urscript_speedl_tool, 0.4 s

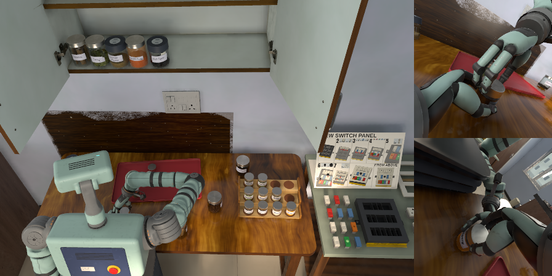R -461 1485 922, 1 100 0, -85 1 -53, 39, tips 11 12 104, 17 64 105, 3 63 105. L -460 1519 924, 92 34 21, 22 0 -97, 40, tips 13 -13 104, 19 -65 106, 4 -66 105. Base. Camera 2267, -3 73 69, 100 4 0

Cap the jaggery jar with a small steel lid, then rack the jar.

speedl(in_tool([-0.002, -0.001, 0.004, 0.00, 0.01, 1.68]), a=5) # right
rq_move(178) # right
set_thumb([0.005, 0.000, 0.000]) # right
set_index([0.000, 0.000, 0.000]) # right
set_middle([0.000, 0.000, 0.000]) # right
speedl(in_tool([0.000, 0.000, 0.000, 0.00, 0.00, 0.00]), a=5) # left
rq_move(174) # left
set_thumb([0.000, 0.000, 0.000]) # left
set_index([0.000, 0.000, 0.000]) # left
set_middle([0.000, 0.000, 0.000]) # left
set_base([0.000, 0.000, 0.000])
